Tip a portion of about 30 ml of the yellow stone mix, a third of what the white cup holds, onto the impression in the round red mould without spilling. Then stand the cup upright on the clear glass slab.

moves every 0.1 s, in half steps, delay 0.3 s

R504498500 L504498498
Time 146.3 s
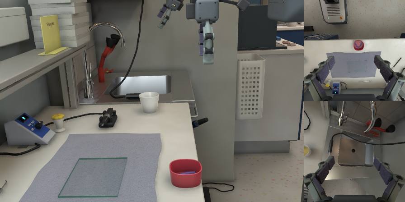C517 R513524645444577531500463593106e618453653 L538535449500600500495500400106e602442413

hold
R504498500498504502500
R504500502494508504500
R504502504488514506500
R504504506482520509500
R504506508476528511500
R504510508470534515500
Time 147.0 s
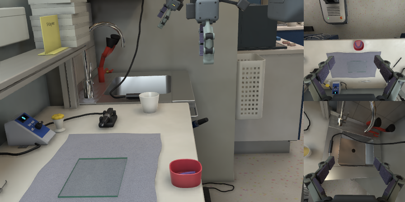C517 R513524645444577531502464593106e618453652 L538535448500600500495500400106e602442413

R504512510463542517500
R504516510459548519500
R504518512453554519500
R504522512449560520500
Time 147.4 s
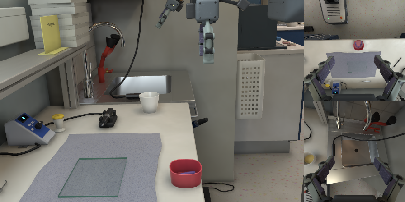C517 R513525647444577529518477596106e619457654 L538535449500600500495500400106e602442413

R506524510443566522500
R506528510439570522500
R506532510435576522500
R506536508431580522500e512560504
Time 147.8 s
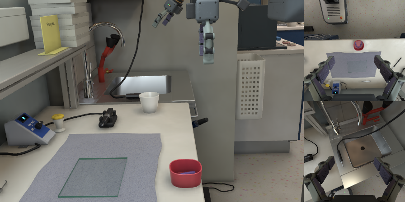C517 R513529648443578526547505588106e621464656 L538535449500600500495500400106e602442413

R506540506427586522500e514572504
R506544502423590522500e518590501
R506548498419594520500
R506552494417598520500
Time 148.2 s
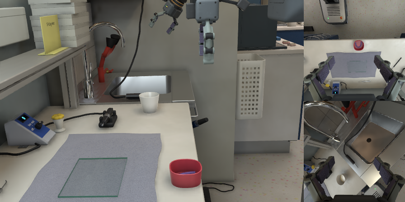C517 R513534650443580521576540552106e623473657 L538535449500600500495500400106e602442413

R506556490413600517500
R506560486412602513500
R507562480410602511500
R505562472410604507500
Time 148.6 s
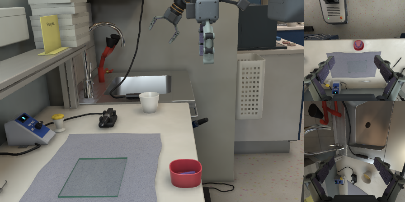C517 R513543650443581514580558484106e625489657 L538535449500600500495500400106e602442413

R505564468410604503500
R503564462408604499500
R501564456408604497500
R500564448408602493500
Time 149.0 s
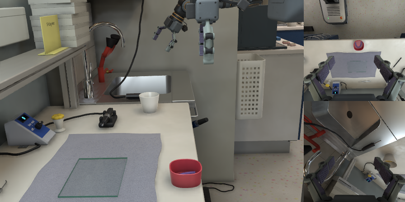C517 R513553647443582505545536418106e626501654 L538535449500600500495500400106e602442413

R500562442410600491500
R498560438412596487500
R498558436414594483500
R498554432417590481500
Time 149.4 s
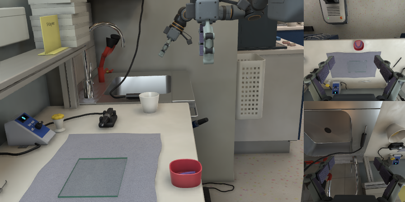C517 R513565641445583495486485402106e626516648 L538535449500600500495500400106e602442413

R498550428419586480500
R496546426423582478500
R496542426425578474500
R496538426429572474500
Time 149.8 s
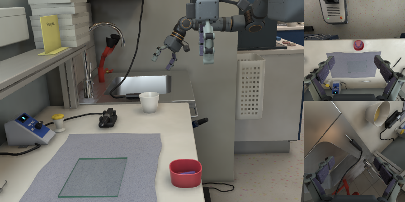C517 R512574631446582485442450436106e625528639 L538535448500600500495500400106e602442413

R498534426433566472500
R498528428439560472500
R498524432443556472500
R498520436449550474500
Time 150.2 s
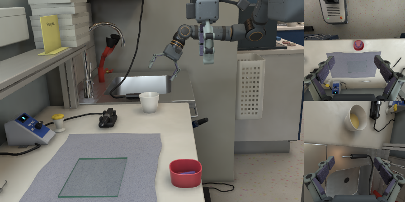C517 R511583617447580472416445503106e623537630 L538535448500600500495500400106e602442413

R498518442455544477500
R498514448459538479500
R497510454465532481500
R499508460470526483500
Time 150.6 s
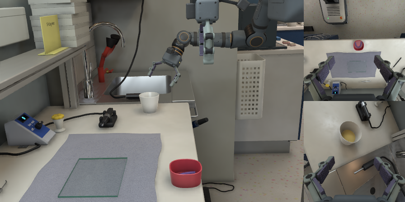C517 R510588605448577463418468548106e621543621 L538535448500600500495500400106e602442413

R499504468476520485500
R501502476482516489500
R500500484488510494500
R502500492
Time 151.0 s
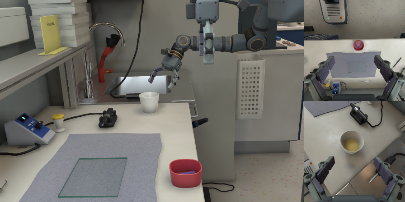C517 R510590597449574457428490569106e620546616 L538535448500600500495500400106e602442413

hold
hold
hold
hold
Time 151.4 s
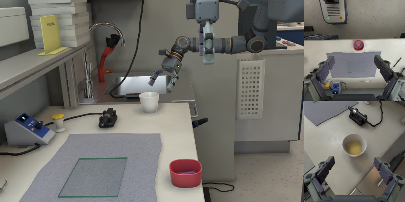C517 R509591594449573454433500574106e619547613 L538535448500600500495500400106e602442413

hold
R504498502
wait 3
R498502498
R494508492
R484522486
R477534477
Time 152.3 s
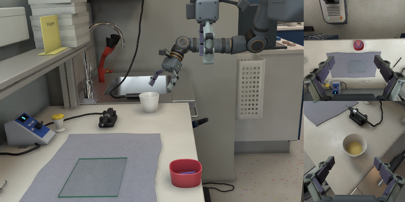C517 R510591594449573454433500574106e620547614 L538535448500600500495500400106e602442413

R467548469500502500500
R461556463
R461556463
R467548467500500500486
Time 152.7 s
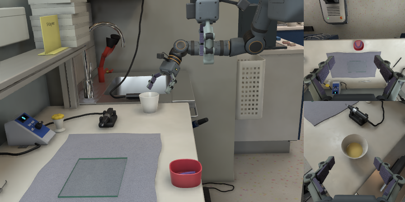C517 R506595591449573454433500574106e617548610 L538535448500600500495500400106e602442413

R477536475
R486524484
hold
R500504498
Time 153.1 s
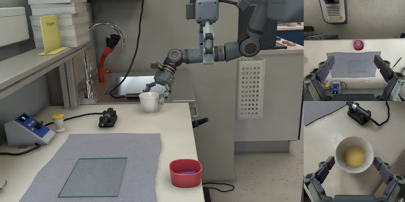C517 R500604586449573454433500574106e609549601 L538535448500600500495500400106e602442413

hold
R500498502500500500479
hold
hold
hold
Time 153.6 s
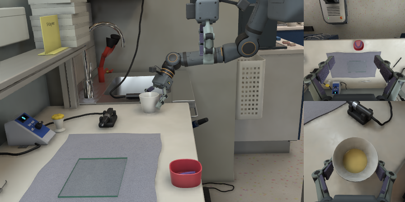C517 R498607583449573454433500574092e606549599 L538535448500600500495500400106e602442412

hold
hold
hold
R502498500500500500492
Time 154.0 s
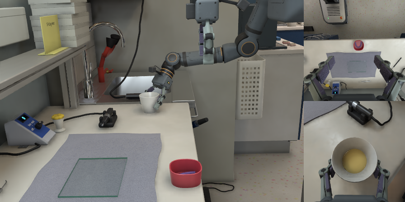C517 R498607583450573454433500574077e606549599 L538535448500600500495500400106e602442413

hold
hold
hold
hold
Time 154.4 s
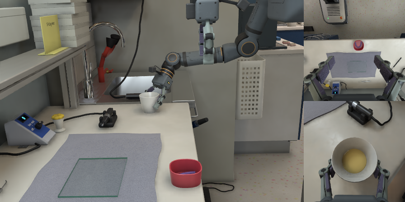C517 R498607583450573454433500574076e606549599 L538535448500600500495500400106e602442413

R502488500
R502478498
R500462486500496500500
R499452468500490500500
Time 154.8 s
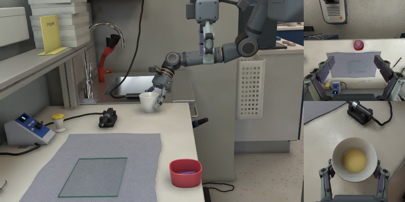C517 R498607583450573454433500574076e606549599 L538535448500600500495500400106e602442413

R494454440500480500500
R491462412500470500500
R487474388500462500500
R486484374498456500500
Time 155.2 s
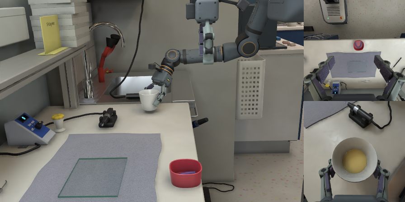C517 R498602581451573454432500573076e606549598 L538535448500600500495500400106e602442413

R484492367498454502500
R486500372498454502500
R489508384500458500500
R491514400500464500500
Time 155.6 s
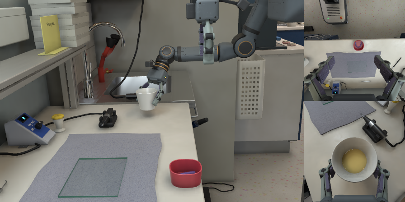C517 R496598564461574445419500558076e599548590 L538535448500600500495500400106e602442413

R494522422500474500500
R496528446500482500500
R499528470
R500524486500496502500
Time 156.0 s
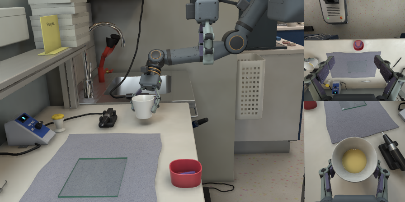C517 R493599544476573436407500536076e587542580 L538535448500600500495500400106e602442412

R502520496
R504516500
R502510502500500500500
R502506502
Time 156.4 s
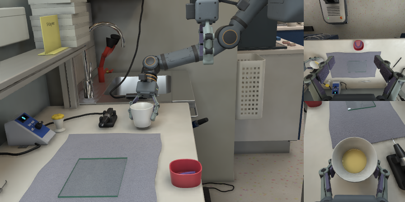C517 R492604536481573434404500528076e580537577 L538535448500600500495500400106e602442412

hold
hold
hold
R504500502500500500528
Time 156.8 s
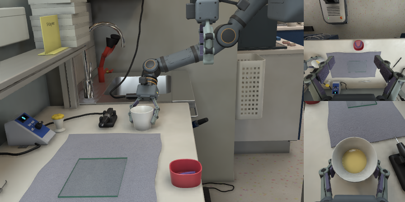C517 R492607536481573434404500528076e579535577 L538535448500600500495500400106e602442412

hold
hold
hold
hold
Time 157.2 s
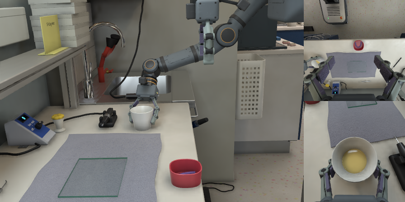C517 R492607536481573434404500528077e578535577 L538535448500600500495500400106e602442413

hold
R504496502
R506488508
R507478518
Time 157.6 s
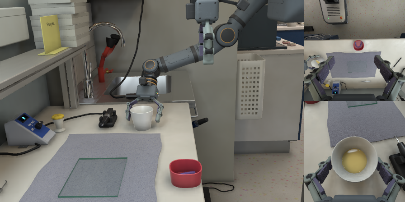C517 R492608536481573435404500528105e578535577 L538535448500600500495500400106e602442412

R513462536
R518444553
R524424573
R529412587
